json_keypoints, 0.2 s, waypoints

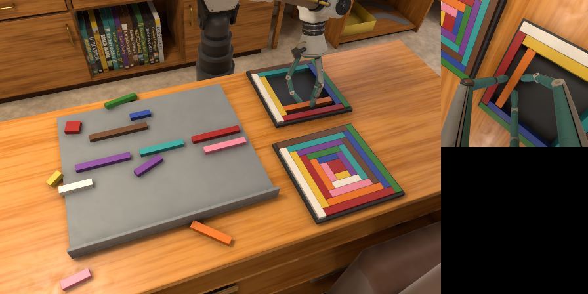R 484 127 27, 32 -1 -95, -95 3 -32, 33, tips 0 -23 199, 20 11 199, -20 11 199. Base. Camera 1135 -414 776, -58 24 -78, 33 94 4
{"arm": {"points": [445.2, 127.6, 140.9, 509.2, 125.9, 35.9, 458.7, 127.5, 18.7], "thumb": [0.0, -23.3, 199.4], "index": [20.1, 11.4, 199.4], "middle": [-19.9, 11.5, 199.5]}, "base": [0.0, 0.0, 0.000]}

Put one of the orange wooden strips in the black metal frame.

{"arm": {"points": [457.8, 127.6, 140.5, 523.2, 125.2, 36.5, 473.5, 126.8, 18.6], "thumb": [0.0, -23.6, 199.3], "index": [19.2, 11.0, 199.0], "middle": [-19.6, 10.9, 199.4]}, "base": [-0.1, -0.2, 0.000]}
